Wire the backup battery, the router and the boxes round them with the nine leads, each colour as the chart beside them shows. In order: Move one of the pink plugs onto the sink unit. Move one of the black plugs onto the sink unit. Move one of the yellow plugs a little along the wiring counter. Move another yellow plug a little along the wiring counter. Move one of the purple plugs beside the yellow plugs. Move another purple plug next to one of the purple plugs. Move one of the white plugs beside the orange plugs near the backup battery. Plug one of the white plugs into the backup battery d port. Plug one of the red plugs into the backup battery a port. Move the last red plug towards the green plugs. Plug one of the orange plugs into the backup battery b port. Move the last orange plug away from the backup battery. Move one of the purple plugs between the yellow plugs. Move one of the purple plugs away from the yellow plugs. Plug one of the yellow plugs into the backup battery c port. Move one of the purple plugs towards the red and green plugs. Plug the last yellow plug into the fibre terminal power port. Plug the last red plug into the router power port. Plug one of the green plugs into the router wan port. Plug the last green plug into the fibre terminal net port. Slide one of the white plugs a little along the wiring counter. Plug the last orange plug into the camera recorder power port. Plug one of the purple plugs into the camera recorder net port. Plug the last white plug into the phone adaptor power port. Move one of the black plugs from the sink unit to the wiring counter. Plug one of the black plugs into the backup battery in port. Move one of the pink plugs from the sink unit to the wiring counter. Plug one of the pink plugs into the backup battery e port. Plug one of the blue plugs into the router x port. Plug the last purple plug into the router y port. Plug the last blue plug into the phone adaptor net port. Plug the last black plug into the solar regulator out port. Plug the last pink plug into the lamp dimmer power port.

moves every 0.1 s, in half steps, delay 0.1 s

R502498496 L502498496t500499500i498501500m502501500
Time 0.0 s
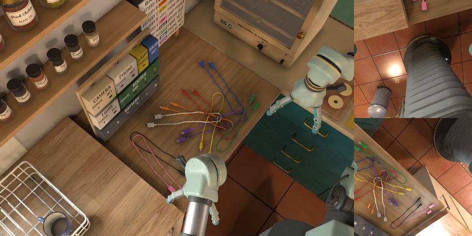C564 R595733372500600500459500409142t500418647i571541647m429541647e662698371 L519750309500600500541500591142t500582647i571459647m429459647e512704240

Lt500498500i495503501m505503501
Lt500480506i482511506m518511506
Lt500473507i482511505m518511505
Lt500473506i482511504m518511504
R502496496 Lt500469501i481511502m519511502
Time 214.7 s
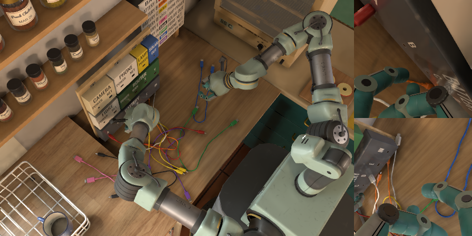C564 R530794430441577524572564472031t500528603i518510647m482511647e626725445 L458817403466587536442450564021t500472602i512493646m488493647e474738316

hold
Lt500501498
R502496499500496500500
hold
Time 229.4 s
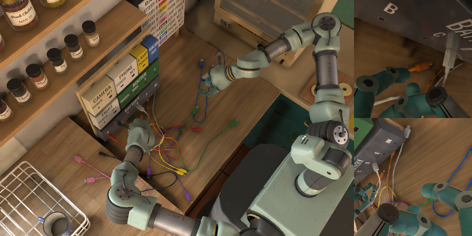C564 R530792431438577516575564481031t500528603i518510647m482511647e629726445 L466825405486577562483436575021t500472600i511494647m488493647e469748307

L498532510
L500520500
L500510497t500500502
Li500499500
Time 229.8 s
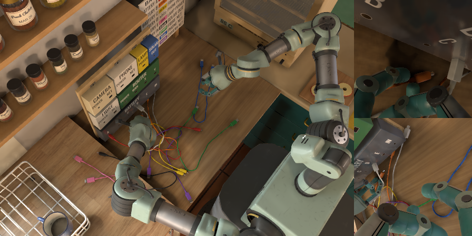C564 R530792431438577516575564481031t500528603i518510647m482511647e629726445 L466830408485577562482436574020t500472601i511494647m488494647e470752309

Li501498500m500498500
Lt500500498i501496500m500497500
Li502495500m499495500
Li502494501m499494501
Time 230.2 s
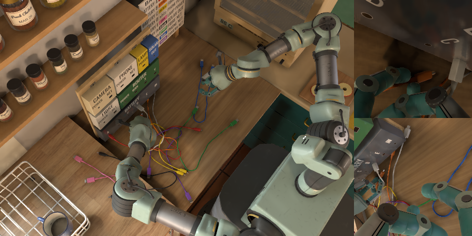C564 R530792431438577516575564481031t500528603i518510647m482511647e629726445 L466830408485577562482436574020t500472601i511494646m489494646e470752309

Li503494502
Li492502498m508502498
L502502493500498500500t500500501i488506495m512505495
hold
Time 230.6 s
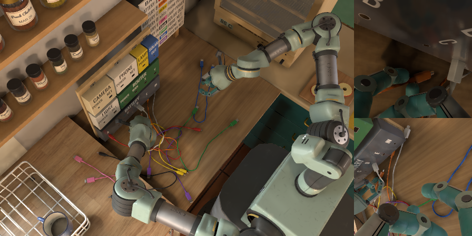C564 R530792431438577516575564481031t500528603i518510647m482511647e629726445 L466830408484576563482436574018t500472600i510493645m491494645e470752309

L502500496t500500502i493502497m508503496
Lm508500497
Li493500497
Lt500500498
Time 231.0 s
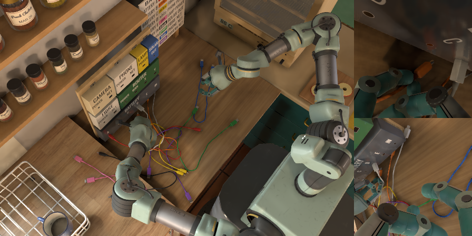C564 R530792431438577516575564481031t500528603i518510647m482511647e629726445 L466830408484577562481436574014t500472602i508496645m492497645e470752309

Li492501497
Lm507500497
hold
hold
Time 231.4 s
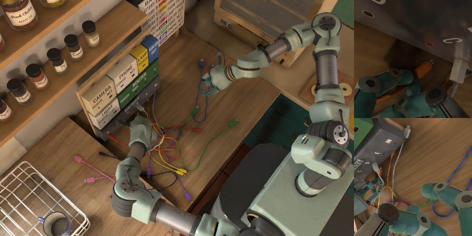C564 R530792431438577516575564481031t500528603i518510647m482511647e629726445 L466830408484576562481436574014t500472600i508496645m492497645e470752309

Lt500500501i507496500m493496500
hold
Lt500500502
Lt500500502i507496499m494496499
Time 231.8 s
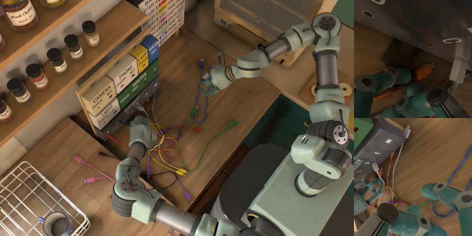C564 R530792431438577516575564481031t500528603i518510647m482511647e629726445 L466830408484576562481436574021t500472601i512494644m487494644e470752309

Li506495499m493495500
Lt500500498i506495499
Lt500501497i507494500m496497501
Li510492502m495495502
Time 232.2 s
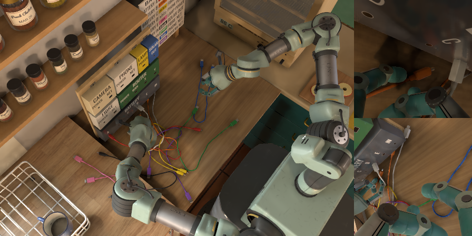C564 R530792431438577516575564481031t500528603i518510647m482511647e629726445 L466830408484576562481436574028t500472600i517491642m483492643e470752309

Li510492504m494493503
Li507494504m494491504
Lt500500501i501497503m494491504
Lt500499501i496499502
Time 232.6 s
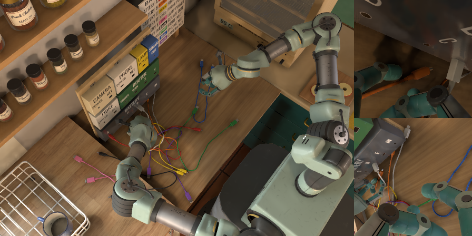C564 R530792431438577516575564481031t500528603i518510647m482511647e629726445 L466829408484576563481435574033t500473600i522488644m480490645e470752309

Lt500499502i492502501m496492503
Lt500499502i492502501m498492502
L503504495i493503501m499492502
L503498495i497502500m500492501
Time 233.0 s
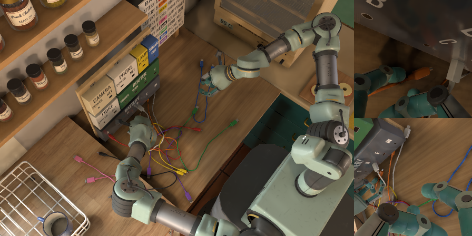C564 R530792431438577516575564481031t500528603i518510647m482511647e629726445 L466829408484576563481435574029t500472602i514491645m480490645e470752309

L504488489i503501500m501492501e500486503
L503476482i506499499m501491500
L505466472m500493500
L507464471i503498500m499500500
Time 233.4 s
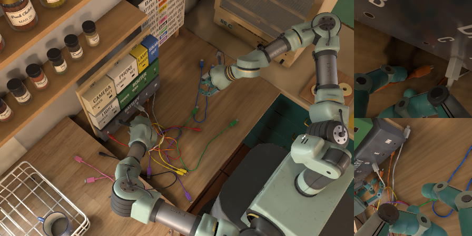C564 R529792431438577516575564481031t500528603i518510647m482511647e629726445 L466827407484576562481436574032t500472602i517491645m482483645e469749307

Li501499501m499505500
Lm500506501
Li500499501m501505501
hold
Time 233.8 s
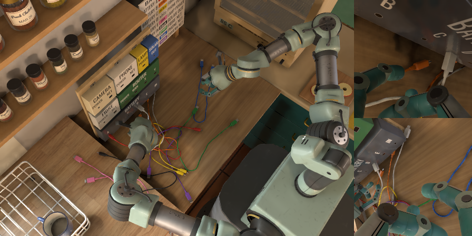C564 R530792431438577516575564481031t500528603i518510647m482511647e629726445 L467824404484576562481436574032t500471602i519490646m481488646e468747305

L502496496
L504490492
L506482485
L506478482
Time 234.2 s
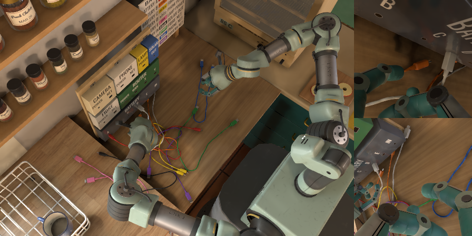C564 R530792431438577516575564481031t500528603i518510647m482511647e629726445 L467824404484576562481436574031t500472602i519489646m482490646e468746304

L505478481
hold
L502490490
hold
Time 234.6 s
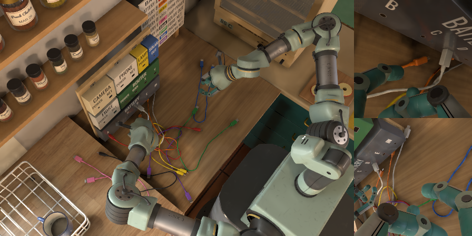C564 R530792431438577516575564481031t500528603i518510647m482511647e629726445 L468821401484576562481436574031t500471602i519489646m482490646e467745302

hold
hold
Li496502500m503502500
Li493504500m506504500
hold
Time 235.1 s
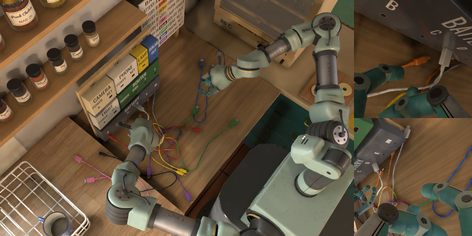C564 R530792431438577516575564481031t500528603i518510647m482511647e629726445 L468821401484576562481436574028t500471602i516491646m484491647e467744302

Li496503500
Lm502501500
hold
hold
